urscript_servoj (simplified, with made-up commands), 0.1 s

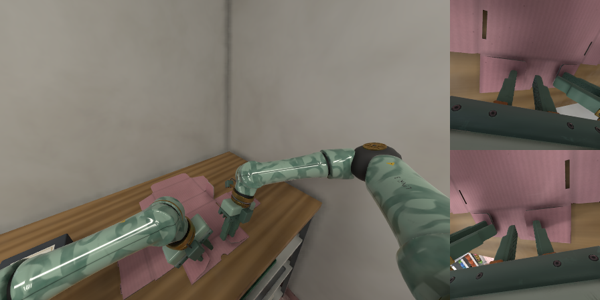R joints 105 58 -110 112 124 -69 55, 447 -200 30, -7 40 -92, 16 -90 -40, 28. L joints 82 8 -84 97 95 -85 123, 433 -114 29, 5 -40 -92, 16 -90 40, 28. Torso joints 268. Base. Camera 176 -43 484, 79 -42 -44, -47 -88 0
right: servoj([1.8286, 1.0037, -1.9157, 1.9515, 2.1723, -1.2000, 0.9668])
right: rq_move(191)
left: servoj([1.4399, 0.1356, -1.4722, 1.6985, 1.6598, -1.4875, 2.1396])
left: rq_move(190)
set_torso([0.268])
set_base([0.000, 0.000, 0.0000])

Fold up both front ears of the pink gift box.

right: servoj([1.8277, 1.0032, -1.9167, 1.9516, 2.1720, -1.1996, 0.9679])
right: rq_move(190)
left: servoj([1.4365, 0.1348, -1.4740, 1.6964, 1.6588, -1.4859, 2.1387])
left: rq_move(189)
set_base([0.000, 0.000, -0.0002])
